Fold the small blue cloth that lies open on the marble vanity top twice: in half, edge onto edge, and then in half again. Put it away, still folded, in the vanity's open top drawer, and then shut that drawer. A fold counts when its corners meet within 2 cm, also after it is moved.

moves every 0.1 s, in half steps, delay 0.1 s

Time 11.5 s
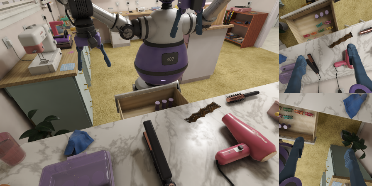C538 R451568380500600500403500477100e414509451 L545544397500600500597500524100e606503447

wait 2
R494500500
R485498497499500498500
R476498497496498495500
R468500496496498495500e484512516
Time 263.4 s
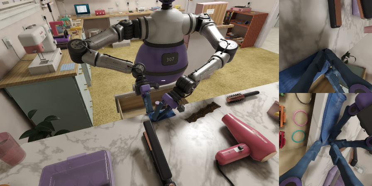C538 R509627375525567430521426436026e419566423 L513630363433564463443423469000e612575432

R492474525500500500516
R496462514
R500460503501500502507e496478501 L501498502
R504474499506502500500e502478493 L508482504
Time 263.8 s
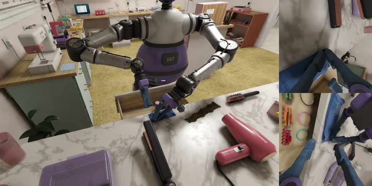C538 R507622379524567430521426437050e417564425 L513630363433564463443423469000e612575432

R509488498511504501510 L519464504499500498515
R513494494518506503500 L542456512495502494500
R519494492524508503511 L561460522491506489534e568448506
R520494493528510502500 L576464528488508486500
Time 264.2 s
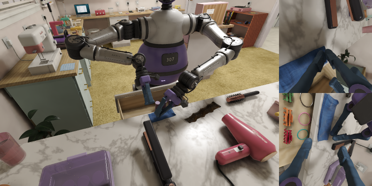C538 R509618378522573435520431430065e419560422 L518623365434565462442424471004e618570432

R520492493528512502510 L583464530487508485526
R519492495525510502500 L584466531486508483500
R519494495523508502504 L578470531487508485512e570456527
R512494495520508502500 L562476524490506488500e553466523
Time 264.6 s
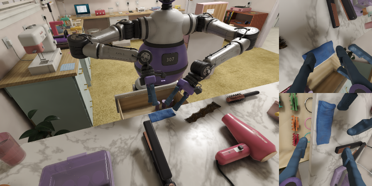C538 R513616377516585450515448416086e426557416 L535616371439568459432429482052e635559435

R509496498514506501500 L541482515494504492500
R504500499 L519492507
L505498503499502498500
R499500498 L500500500
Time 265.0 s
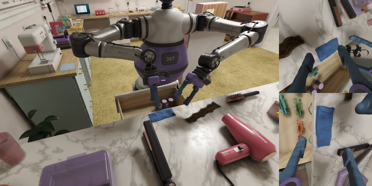C538 R516615376513590458512457411090e430555413 L545612375442569457427432488060e643554439

hold
R500500500500498500493 L503500500
R504504499504496502500 L512492505499502498500
R507508496510492505482 L524482513496502495504
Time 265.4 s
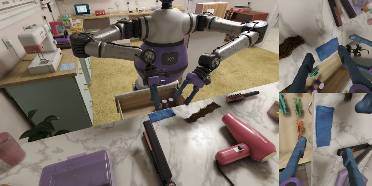C538 R516615376513590458512457411088e430555413 L545612375442569457427432489060e644554440

R510512494515486508500 L541474520493504495500
R512516492519480510485 L553468526492506494506
R515516493522478510500 L560462531491506492500e550464541
R515518493522480510485 L561460532489506491500
